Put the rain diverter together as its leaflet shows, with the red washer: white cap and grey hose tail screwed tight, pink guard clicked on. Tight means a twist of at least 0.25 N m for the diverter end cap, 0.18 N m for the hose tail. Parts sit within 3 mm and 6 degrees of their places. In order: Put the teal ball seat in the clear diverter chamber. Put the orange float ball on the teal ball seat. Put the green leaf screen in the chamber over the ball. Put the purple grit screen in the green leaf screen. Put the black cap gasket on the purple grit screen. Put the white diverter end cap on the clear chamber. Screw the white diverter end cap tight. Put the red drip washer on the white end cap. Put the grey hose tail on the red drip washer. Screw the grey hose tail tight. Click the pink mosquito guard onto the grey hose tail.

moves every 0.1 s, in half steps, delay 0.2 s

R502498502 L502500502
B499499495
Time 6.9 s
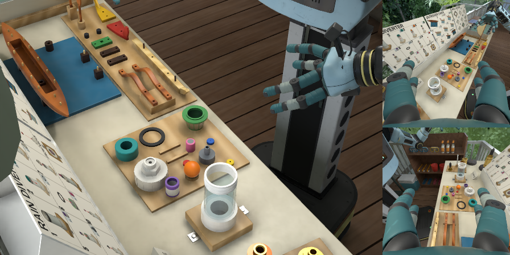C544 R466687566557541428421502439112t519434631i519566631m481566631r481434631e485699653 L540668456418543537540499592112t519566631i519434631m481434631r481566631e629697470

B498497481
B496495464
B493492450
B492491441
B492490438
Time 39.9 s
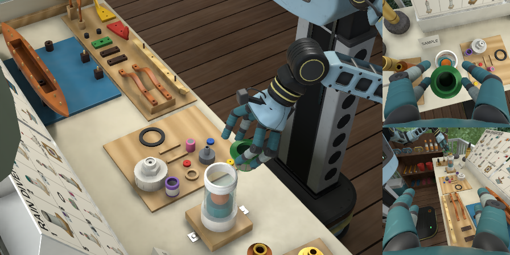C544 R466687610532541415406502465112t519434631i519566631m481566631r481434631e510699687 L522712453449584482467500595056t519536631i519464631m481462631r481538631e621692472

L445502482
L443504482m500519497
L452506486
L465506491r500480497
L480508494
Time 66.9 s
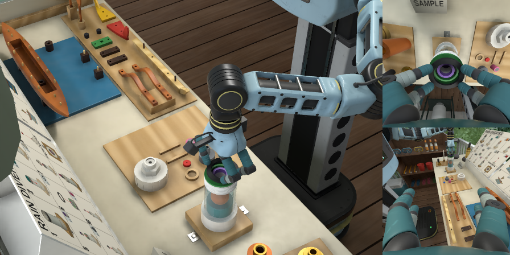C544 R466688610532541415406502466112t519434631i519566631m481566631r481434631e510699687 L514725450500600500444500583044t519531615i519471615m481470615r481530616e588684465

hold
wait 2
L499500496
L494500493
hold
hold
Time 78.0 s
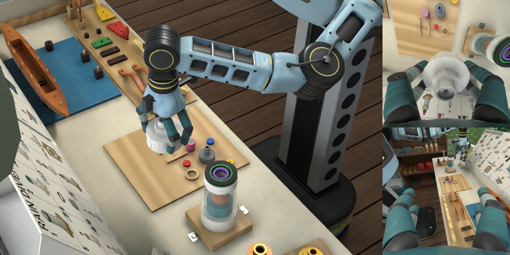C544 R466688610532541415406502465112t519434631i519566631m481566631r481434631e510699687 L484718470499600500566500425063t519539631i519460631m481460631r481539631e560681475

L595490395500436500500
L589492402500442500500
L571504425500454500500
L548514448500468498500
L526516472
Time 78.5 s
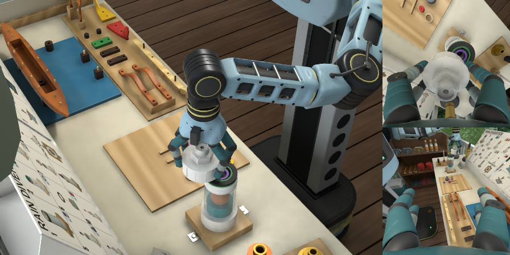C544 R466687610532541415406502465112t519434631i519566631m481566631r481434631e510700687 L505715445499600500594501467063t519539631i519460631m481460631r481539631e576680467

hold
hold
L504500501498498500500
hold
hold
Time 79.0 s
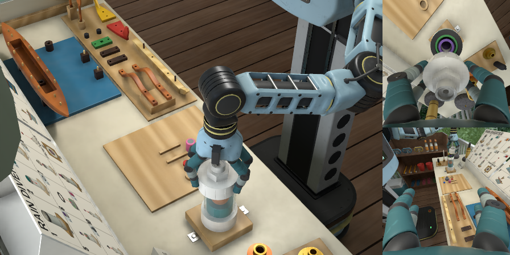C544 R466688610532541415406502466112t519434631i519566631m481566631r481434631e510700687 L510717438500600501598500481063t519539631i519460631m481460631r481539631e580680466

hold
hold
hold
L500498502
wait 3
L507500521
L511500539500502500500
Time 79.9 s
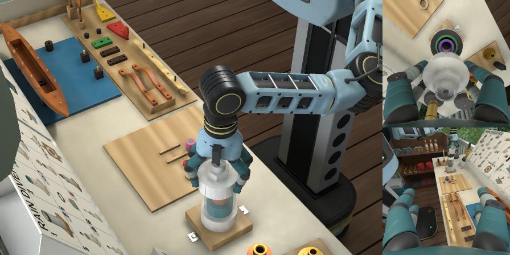C544 R466688610532541415406502465112t519434631i519566631m481566631r481434631e510700687 L510717439500600500598500482063t519539631i519460631m481460631r481539631e580680466

L514502552
L514504552502502500500
L512506542
L509508531
L506510519
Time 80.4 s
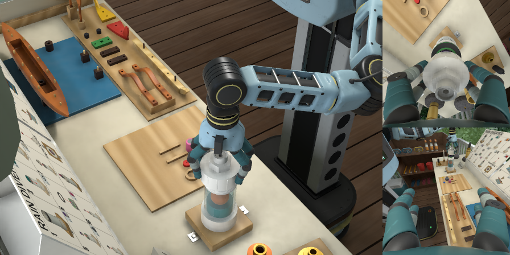C544 R466687610532541415406502465112t519434631i519566631m481566631r481434631e510700687 L512718446500600499598500481063t519539631i519460631m481460631r481539631e584682466

L504510509
L503510503
L502510502
L502514502
L502518502
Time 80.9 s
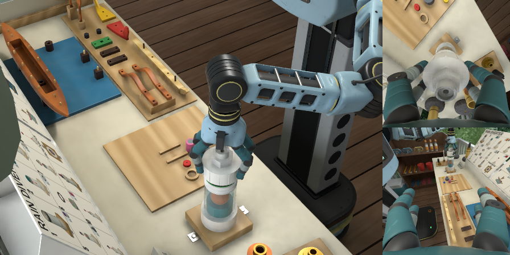C544 R466688610532541415406502465112t519434631i519566631m481566631r481434631e510699687 L513720450500600500598500480063t519539631i519460631m481460631r481539631e586683466

L502522502
L502522502
L502520502
L502514500
L502508500
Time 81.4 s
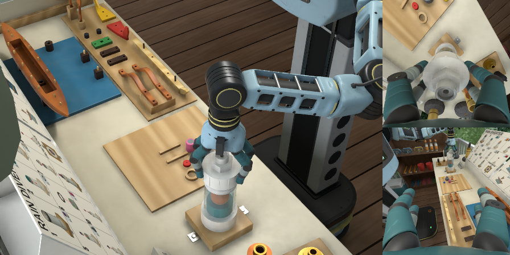C544 R466688610532541415406502466112t519434631i519566631m481566631r481434631e510700687 L513724450500600500598500481063t519539631i519460631m481460631r481539631e586685466

hold
hold
hold
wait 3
L504502499500544500500t499485499i501526496m501525496r501476496
L504502499500590500500i501525496m501524496r501477496
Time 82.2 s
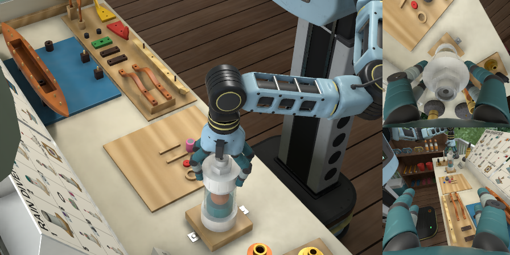C544 R466688610532541415406502466112t519434631i519566631m481566631r481434631e510699687 L513725450500600500598500480064t519539631i519460631m481460631r481539631e586685466

L504502499500624500500t499486498i501524496m501523496r501478496
L504502499500638500500t500486499r501478497
L504502499500642500500
L504502499500642500500
L504502499500642500500
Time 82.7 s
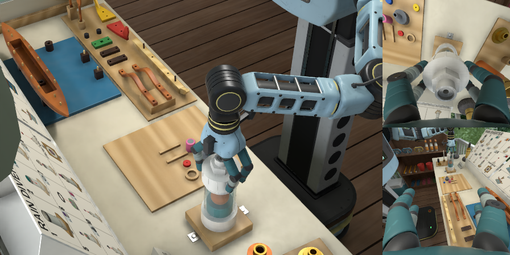C544 R466688610532541415406502465112t519434631i519566631m481566631r481434631e510699687 L513726450500600500571500429064t519540631i519460631m481460631r481539631e587684466

L504502499500642500500
L504502499500642500500
L504502499500640500500
L504502499500640500500
L504502499500640500500
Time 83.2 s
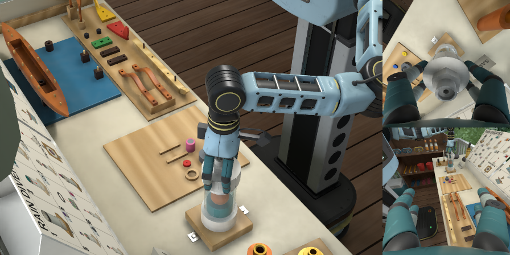C544 R466688610532541415406502466112t519434631i519566631m481566631r481434631e510700687 L513726450500600500467500406064t519540631i519460631m481460631r481540631e587682465

L504502499500642500500
L504502499500642500500
L504502499500642500500
L504502499500642500500
L504502499500642500500
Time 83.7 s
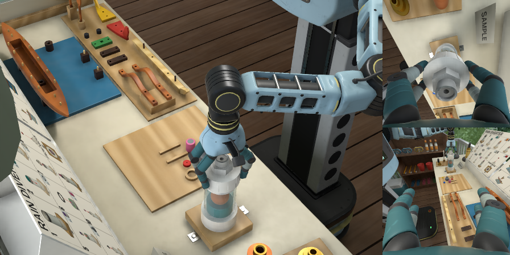C544 R466688610532541415406502466112t519434631i519566631m481566631r481434631e510700687 L513726450500600500405500468064t519540631i519460631m481460631r481540631e587681465

L504502499500642500500i501524496m501523496r501477496
L504502499500640500500
L504502499500640500500
L504502499500640500500
L504502499500642500500
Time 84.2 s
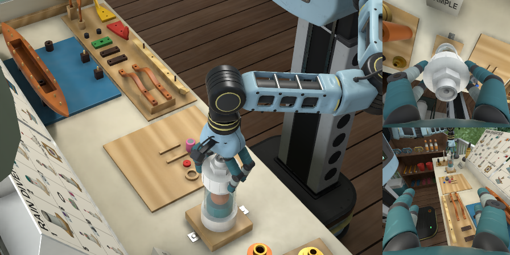C544 R466688610532541415406502465112t519434631i519566631m481566631r481434631e510699687 L513726450500600500430500571064t519540631i519460631m481460631r481540631e588680465

L504502499500642500500t499485498i501524496m501523496r501477496
L504502499500642500500i501524496m501523496r501477496
L504502499500640500500i501524496m501523496r501477496
L504502499500640500500i501523497m501523497r501477497
L504502499500640500500t499486499i501523497m501522497r501478497
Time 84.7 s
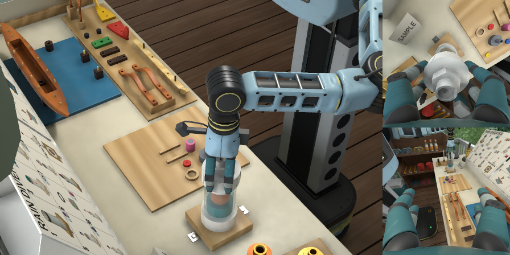C544 R466688610532541415406502466112t519434631i519566631m481566631r481434631e510699687 L513726450500600500524500597064t519540631i519460631m481460631r481540631e588679464

L504502499500634500500i501523497m501522497r501478497
L504502499500596500500i501523497m501522497r501478497
L504502499500552500500i501523497m501522497r501478497
L504502499500520500500i501523497m501522497r501478497
Li501523497m501523497r501478497
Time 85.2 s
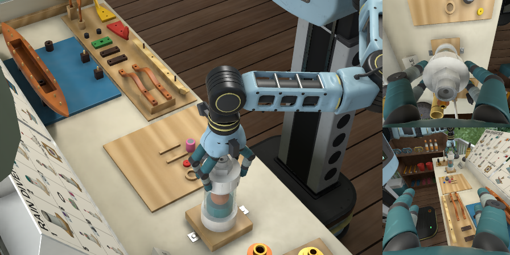C544 R466688610532541415406502466112t519434631i519566631m481566631r481434631e510700687 L513726450500600500590500543064t519540631i519460631m481460631r481540631e588678464

Li501523497m501523497r501478497
Li501523497m501523497r501478497
L502500500i501523497m501523497r501478497
Li501523497m501523497r501478497
Li501523497m501523497r501478497
Li501523497m501523497r501478497
Li501523497m501523497r501478497
Li501523497m501523497r501478497
Li501523497m501523497r501478497
Li501523497m501523497r501478497
Lt500490499i501516498m501516498r501485498
L504502499500498500500t500497500i500505500m500505500r500496500
L504502499500494500500t500501500i500499500m500499500r500501500
L504502499500488500500t500503500i500497500m500497500r500503500
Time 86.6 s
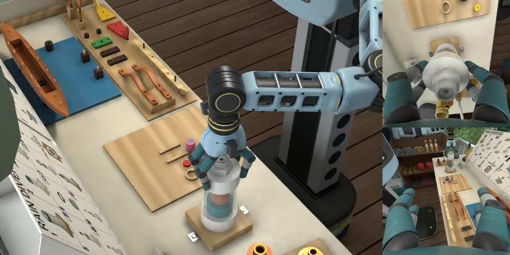C544 R466688610532541415406502465112t519434631i519566631m481566631r481434631e510699687 L513726450500600500592500539064t519540631i519460631m481460631r481540631e588678464

L504502499500474500500t500505500i500495500m500495500r500505500
L502502500500436500500t500508500i500492500m500492500r500509500
L502500500500396500500m500494500r500506500
L502498502500366500500t500503500i500497500m500497500
L502498502500354500500
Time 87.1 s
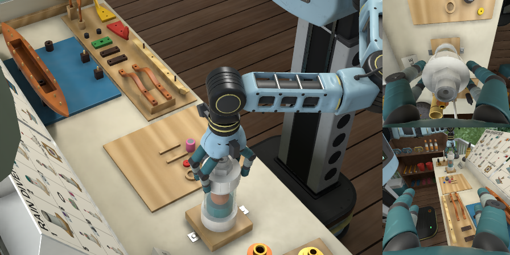C544 R466688610532541415406502466112t519434631i519566631m481566631r481434631e510700687 L513727450500600500588500548073t519544631i519455631m481455631r481544631e588678464

L502498502500350500500
L502500500498350500500
L502500500498350500500
L502500500498350500500
L502498502500350502500
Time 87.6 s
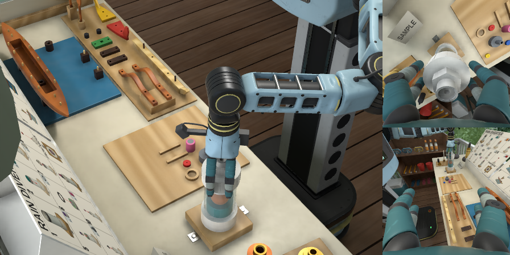C544 R466687610532541415406502466112t519434631i519566631m481566631r481434631e510700687 L513727450500600500501500600082t519549631i519451631m481451631r481548631e588679464

L502498502500350502500
L502500502500350500500
L502500500500350500500
L502500500500350500500
L502500502500350500500
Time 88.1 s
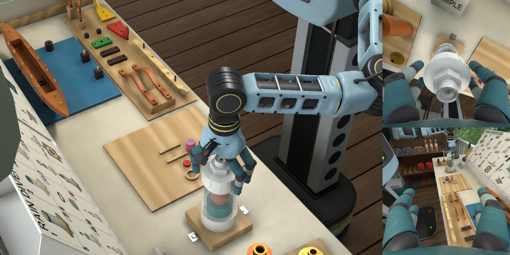C544 R466687610532541415406502466112t519434631i519566631m481566631r481434631e510700687 L513727450500600500412500548082t519549631i519451631m481451631r481548631e588681465

L502498502500350500500
L502498502500348500500
L502498500500348500500
L502500500500350500500
L502500502500350500500
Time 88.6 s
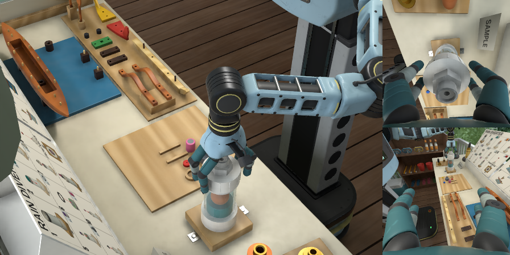C544 R466687610532541415406502465112t519434631i519566631m481566631r481434631e510700687 L513727450500600500417500445082t519549631i519451631m481451631r481548631e587683465

L502500502500350500500
L502500502502350500500
L502500500502350500500
L502500500500350500500
L502498500500350500500
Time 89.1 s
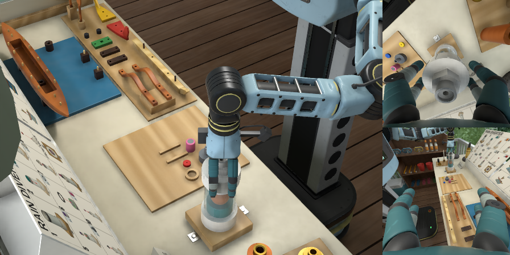C544 R466688610532541415406502465112t519434631i519566631m481566631r481434631e510700687 L513727450500600500510500400082t519549631i519451631m481451631r481548631e587684466

L502498502500350500500
L502500502500360500500
L502500502500402500500
L502500500500448500500
hold
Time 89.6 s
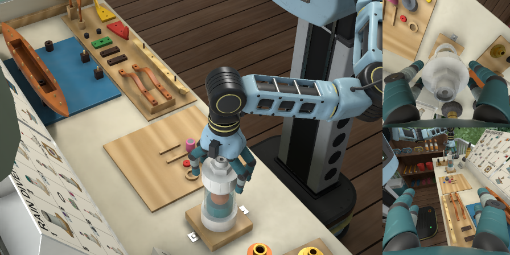C544 R466688610532541415406502465112t519434631i519566631m481566631r481434631e510700687 L513727450500600500592500461082t519549631i519451631m481451631r481548631e586687466

hold
L502498502
hold
Lt500498500i500501500r500499500
L502500500500504500500t500488500i500512500m500511500r500489500
L502500500500508500500
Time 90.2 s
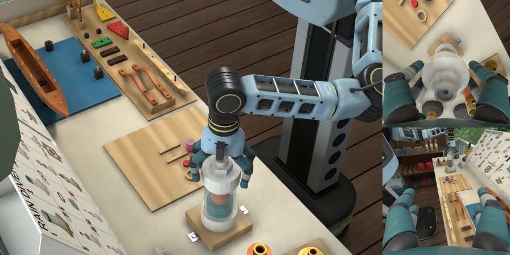C544 R466688610532541415406502465112t519434631i519566631m481566631r481434631e510700687 L513727450500600500599500483082t519549631i519451631m481451631r481548631e586687466

L502500500500526500500t500495500i500505500m500510500r500495500
L502498502500552502500i500501500m500499500
L502498502500580502500t499489499i500516499m500514499r500485499
L502498502500606500500t499479497i500531495m500529495r500470495
L502500502500622500500t500473495i500540490m500539490r500462490
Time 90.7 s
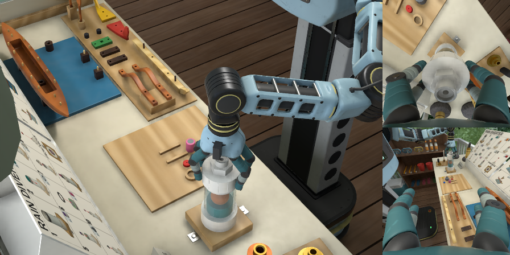C544 R466688610532541415406502466112t519434631i519566631m481566631r481434631e510700687 L513727450500600500594500465069t519541631i519457631m481458631r481541631e586687466

L502498502500630500500t500475495i500539491m500537491r500464491
L502498502500634500500t500478496i500535492m500534492r500468492
L504498501500634500500t499481497i500531494m500530494r500472494
L504498501500634500500t499483498i500529495m500527495r500474495
L504498501500634500500t499484498i500527496m500525496r500476496
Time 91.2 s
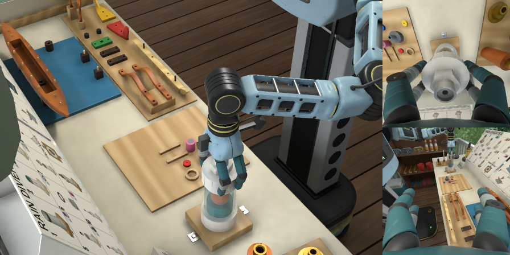C544 R466688610532541415406502466112t519434631i519566631m481566631r481434631e510700687 L513727450500600500532500405065t520539631i519458631m481459631r481539631e586685466

L504498501500634500500t499485498i500525496m500524496r500478496
L504498501500634500500
L506498501500634500500i500524497m500523497
L506498501500634500500i500525497
L506498499500634500500
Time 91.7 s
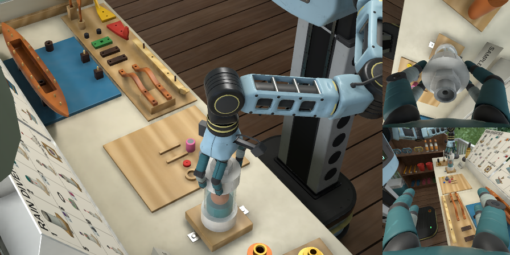C544 R466688610532541415406502466112t519434631i519566631m481566631r481434631e510700687 L512727450500600500440500420065t519539631i519458631m481459631r481539631e587683465

L506498499500634500500
L506498499500632500500
L506498499500632500500
L505498497500634500500i500526496m500524496r500477496
L505500497500634500500
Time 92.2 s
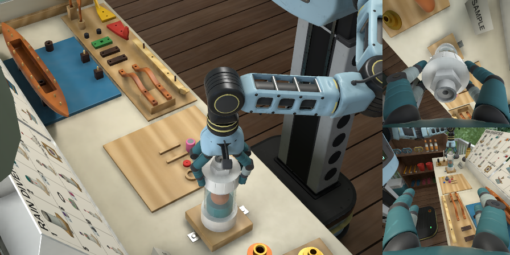C544 R466688610532541415406502466112t519434631i519566631m481566631r481434631e510700687 L512727450500600500400500503065t519539631i519458631m481459631r481539631e587682465

L505500497500634500500
L503498497500634500500
L503498497500634502500
L503498497500634502500
L503498497500634500500
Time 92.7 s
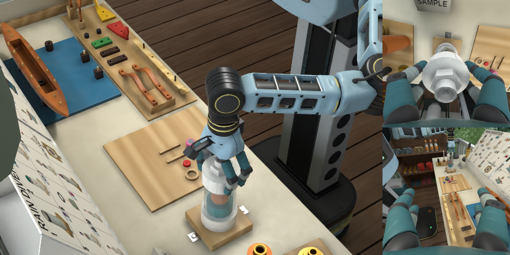C544 R466688610532541415406502465112t519434631i519566631m481566631r481434631e510700687 L513727450500600500446500584065t519540631i519458631m481460631r481539631e587681465

L503498497500634500500
L503498497500632500500
L502498498500632500500
L502498498500634500500
L502498498500634500500
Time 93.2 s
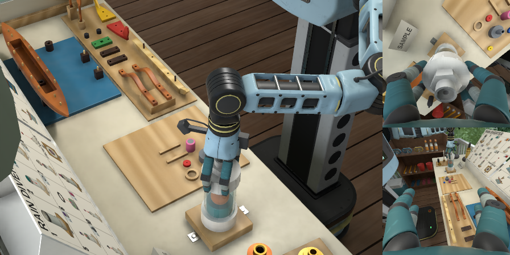C544 R466688610532541415406502465112t519434631i519566631m481566631r481434631e510699687 L513727450500600500538500592065t519540631i519458631m481460631r481539631e588680464

L502498498500608500500
L502498500500566500500
hold
L502498500
hold
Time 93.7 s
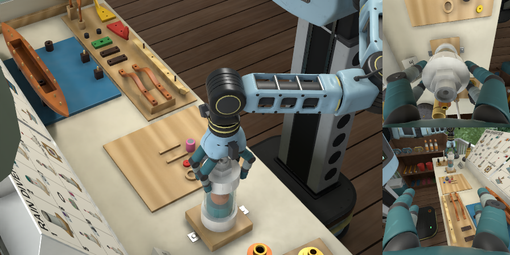C544 R466688610532541415406502465112t519434631i519566631m481566631r481434631e510699687 L513727450500600500591500541065t519540631i519458631m481460631r481539631e588679464

hold
L502498500500496500500t500488499i500518498m500517498r500483498
L502498500500494500500t500497500i500505500m500505500r500495500
L502498500500490500500t500501500i500499500m500499500r500501500
L502498500500478500500t500503500i500497500m500497500r500503500
L502498500500440500500t500505500i500495500m500495500r500505500
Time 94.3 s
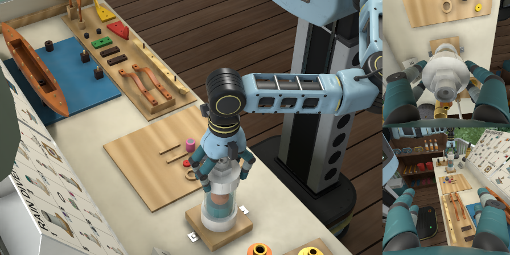C544 R466688610532541415406502466112t519434631i519566631m481566631r481434631e510700687 L513727450500600500591500540066t519540631i519458631m481460631r481540631e588679464

L502500502500398500500t499508500i500492500m500492500r500508500
L502500502500368500500i500496500m500495500
L502500502500356500500t499503500r500504500
L502498500500352500500r500501500
L502498500498350500500
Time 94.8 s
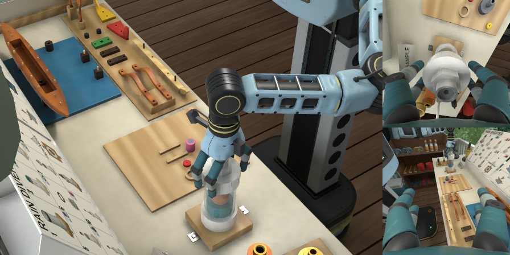C544 R466688610532541415406502465112t519434631i519566631m481566631r481434631e510699687 L513727450500600500569500572080t519548631i519452631m481453631r481547631e588679464

L502498502498350500500
L502500502498350500500
L502500502500350502500
L502500500500350502500
L502498500500350500500
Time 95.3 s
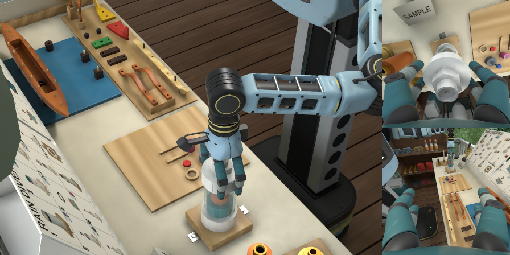C544 R466688610532541415406502466112t519434631i519566631m481566631r481434631e510700687 L513727450500600500460500592082t518549631i519451631m481452631r481549631e587681465

L502500502500350500500
L502500502500350500500
L502500502500350500500e496502501
L502498502500350500500
L502498500500350500500
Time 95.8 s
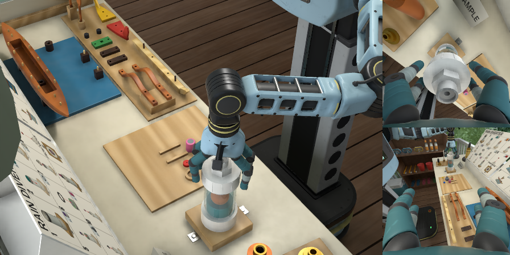C544 R466688610532541415406502466112t519434631i519566631m481566631r481434631e510700687 L513727450500600500402500518082t518549631i519451631m481452631r481549631e587682465

L502498502500350500500
L502500500500350500500
L502500502500350500500
L502500500500350500500
L502498500500350500500
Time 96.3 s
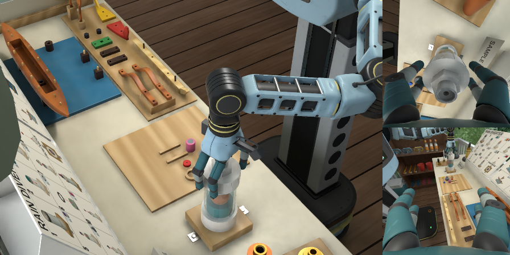C544 R466688610532541415406502466112t519434631i519566631m481566631r481434631e510699687 L513727450500600500446500416082t518549631i519451631m481452631r481549631e587683465

L502500500502350500500
L502498502500350500500
L502500502500350500500
L502498502500350500500
L502500502500358500500
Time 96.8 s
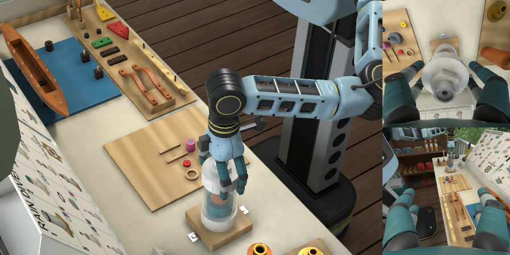C544 R466688610532541415406502466112t519434631i519566631m481566631r481434631e510699687 L513727449500600500549500413082t518549631i519451631m481452631r481549631e587685466

L502498500500398500500
L502500500500444500500
hold
L502500502500494502500
hold
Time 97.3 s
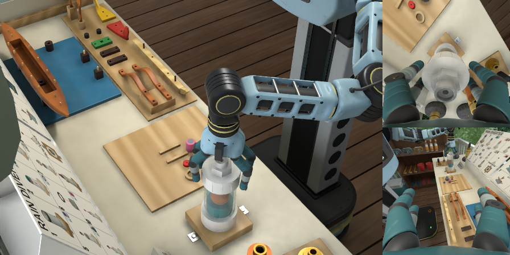C544 R466688610532541415406502466112t519434631i519566631m481566631r481434631e510699687 L513727450500600500598500480082t518549631i519451631m481452631r481549631e586687466

hold
hold
L502498500500506500500t500488501i500512500m500511500r500489500
L502498500500514500500
L502498500500538500500t500497500i500503500m500503500r500497500
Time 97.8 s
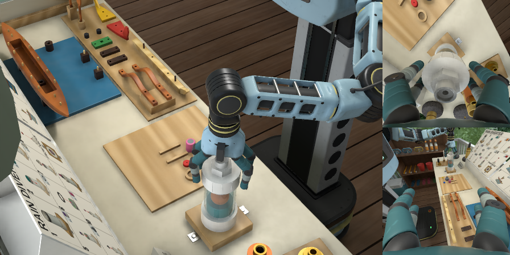C544 R466688610532541415406502465112t519434631i519566631m481566631r481434631e510699687 L513727450500600500599500483082t518549631i519451631m481452631r481549631e586687466

L502500500500562500500t500492499i500514499m500514499r500487499
L502500502500592500500t500482497i500529495m500528495r500473495
L504500501500614500500t500475495i500538491m500537491r500464491
L504498501500626500500t500478496i500536492m500534492r500467492
L504498501500632500500t500481497i500532493m500531493r500471494
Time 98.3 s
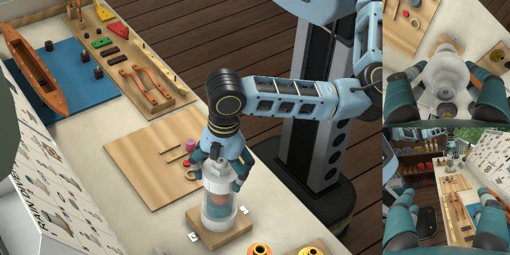C544 R466688610532541415406502466112t519434631i519566631m481566631r481434631e510699687 L513727450500600500588500453065t518540631i519459631m481460631r481539631e586686466

L504498501500634500500t500484498i500528495m500527495r500476496
L504498501500634500500t500486499i500525496m500524496r500479497
L504498501498634500500t500487499i500523497m500522497r500481498
L504498501498634500500t500488499i500522497m500521497r500482498
L504498499500634500500m500520497
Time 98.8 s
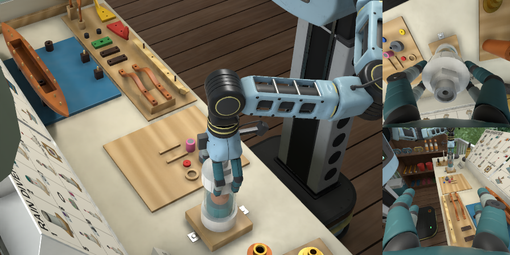C544 R465688610532541415406502466112t519434631i519566631m481566631r481434631e510699687 L512728450500600501515501401064t519539631i519459631m481460631r481539631e587685466

L506500499500634500500m500521497r500480497
L506498499500634500500t499487499i500523497
L506500499498634500500
L506500499498634500500
L505500497500634500500
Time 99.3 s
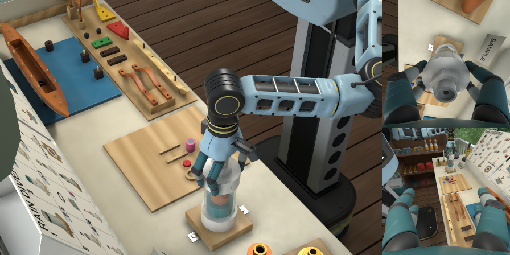C544 R466688610532541415406502466112t519434631i519566631m481566631r481434631e510699687 L512728450500600500434501425065t519540631i519459631m481460631r481539631e587683465

L505500497500632500500t500486499i500524497m500522497r500479497
L503498497500632500500
L503500497500634500500
L503500497500634500500t500485499m500523497r500478497
L503500497500634500500t500485498
